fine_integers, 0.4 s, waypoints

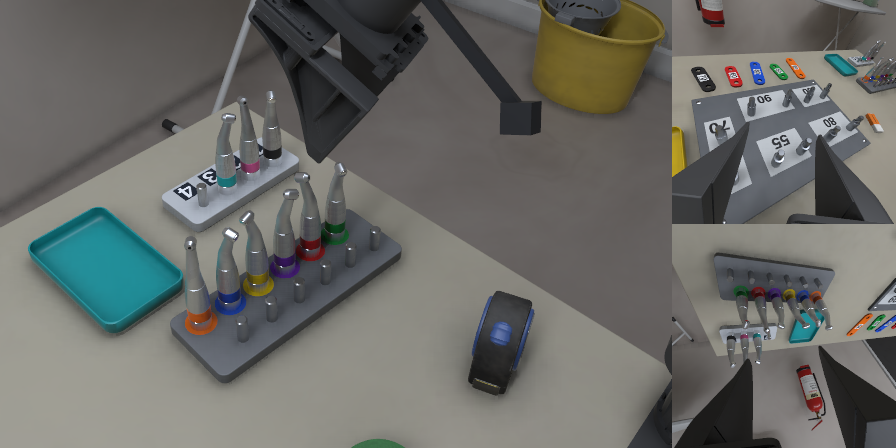R 377 -220 183, 46 27 -84, -31 94 13, 75. L 300 376 133, 73 -53 -43, -58 -82 4, 75. Camera 79 142 528, 46 -56 -69, -75 -66 2
37748,-21999,18297,-3706,25760,2845,7500,29967,37604,13349,22887,-6949,14252,7500

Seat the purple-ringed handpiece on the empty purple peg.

done
